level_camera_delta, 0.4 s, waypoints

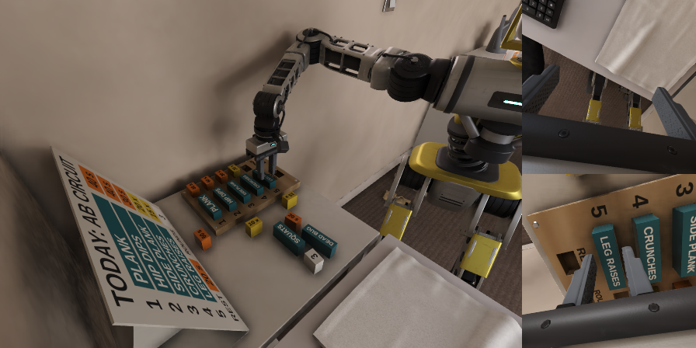R 14 458 612, -1 100 -1, -77 -1 -64, 32. L 437 214 109, 0 100 0, -84 0 55, 110. Base. Camera 521, 0 60 80, 100 0 0

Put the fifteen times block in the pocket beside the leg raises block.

R547492445500502500516 L500500500 B500500500
